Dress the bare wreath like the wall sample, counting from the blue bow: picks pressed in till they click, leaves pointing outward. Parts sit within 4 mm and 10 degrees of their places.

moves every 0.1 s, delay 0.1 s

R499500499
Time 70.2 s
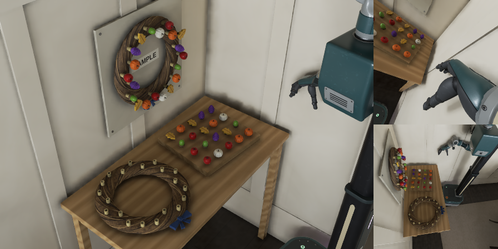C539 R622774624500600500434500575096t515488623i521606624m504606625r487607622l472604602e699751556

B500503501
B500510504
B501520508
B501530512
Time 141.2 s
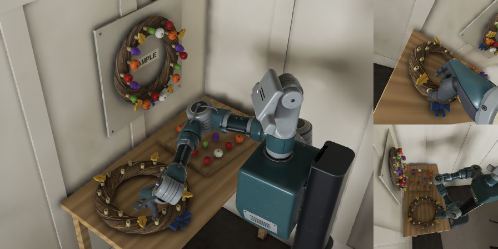C539 R469800503497600504442496582029t515516624i515578625m506544574r491540566l479539560e515742554

R524496557
R525498558
R527498557500499500500e555487543
R529499556e559483539
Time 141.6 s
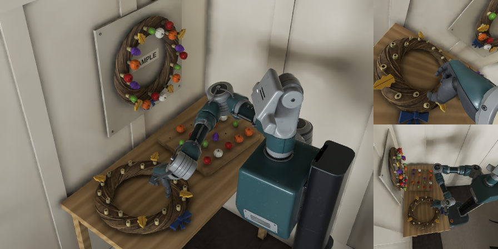C539 R479798528497600503442496582033t515514624i515579625m506544574r490540566l479539560e533738574

R531500554e563486533
R533501553e568489528
R535501552e571488522
R538501550500500500500e575490515
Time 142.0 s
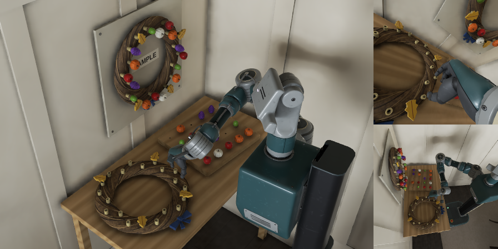C539 R493798551497600503441496581033t515514624i515579625m506544574r490540566l479539560e560733588

R540501548e578492508
R542502546e578494500
R543502545e579494493
R544503543e576495486
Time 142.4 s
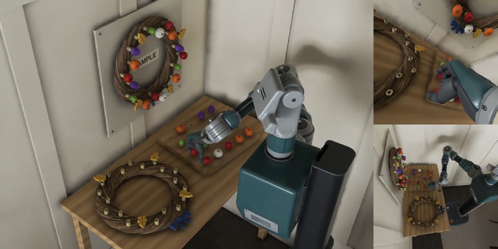C539 R510798572498600503441496581033t515514624i515579625m506544574r490540566l479539560e592729592

R544504542500499500500
R540506539
R534507533500500501500
R523510522
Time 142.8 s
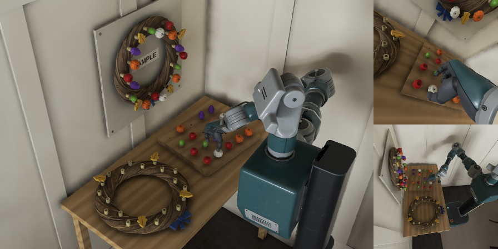C539 R528800590498600503440496580033t515514624i515579625m506544574r490540566l479539560e621728584

R513512512
R505511505
R501509501
R500507499
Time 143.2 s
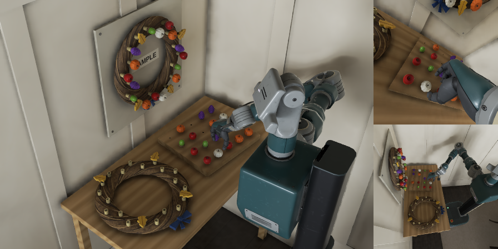C539 R533804595497600503441496580033t515514624i515579625m506544574r490540566l479539560e628728580

hold
R501502498
hold
R500501499
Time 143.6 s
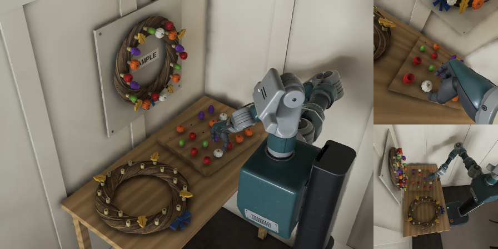C539 R533806595497600503441496580033t515514624i515579625m506544574r490540566l479539560e628729581

hold
R500502499
R500511498
R500520498
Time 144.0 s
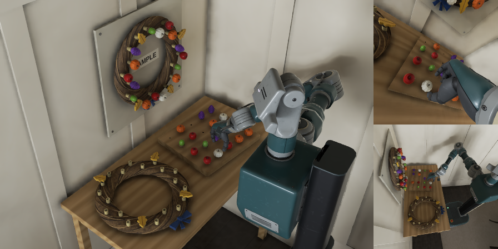C539 R533806595497600503441496580033t515514624i515579625m506544574r490540566l479539560e627729581

R500522498501500500500
R500518498
R500514498
R500510498
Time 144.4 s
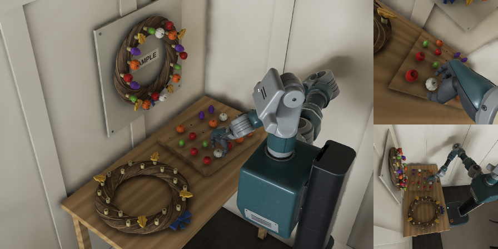C539 R533815595497600504441495580033t515514624i515579625m506544574r490540566l479539560e624730583

R500505499
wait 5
R500500499
hold
R500500499
hold
hold
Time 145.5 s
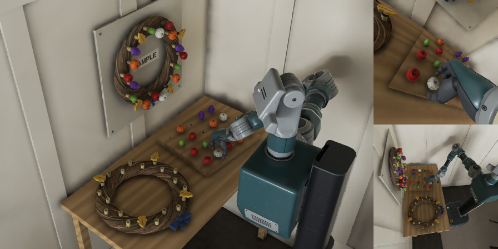C539 R533816595497600504441495580033t515514624i515579625m506544574r490540566l479539560e623730583

Rt500506500i500494500
Ri500489500
Rt500506500i500495500
Rt500504500i500495500
Rt500503500i500497500
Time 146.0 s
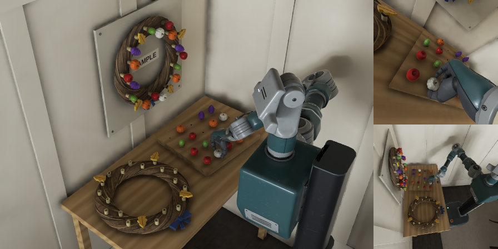C539 R533816595497600504441495580023t515519624i515572626m506544574r490540566l479539560e623730583

Rt500503500
Ri500496499r500500499
Rt500506499i501493498m500500497r500500497l500500497
Rl501500497
Rt501508499i501493499m500500497r500500497
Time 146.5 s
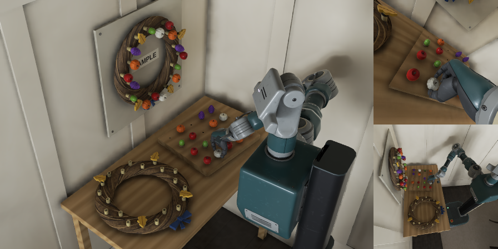C539 R533816595497600504441495580022t515520624i515570625m506544574r491540565l479539559e623730583

Rm500500497r500500497l501500498
Rm500500497l500500498
Rt500507499m500500497r499500497l500500498
R500497499
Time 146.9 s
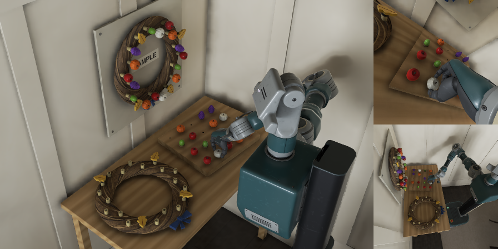C539 R533816595497600504441495580021t515521624i515570625m506544569r491540562l479539556e623730583

R500490499m500500497r500501498l500501498
R500478498
R499467497
R493462492500501500500r499501499l500501499
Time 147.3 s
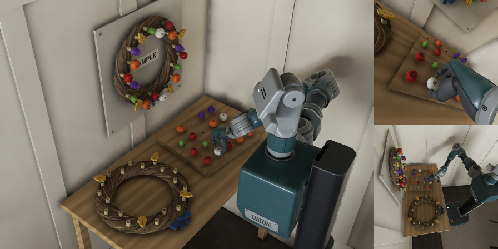C539 R533811595497600504441495580021t515521624i515570625m506544566r490541559l479540554e625729582

R483463483500502499500
R472471472500503499500
R464480462500503499500
R459487457500503499500
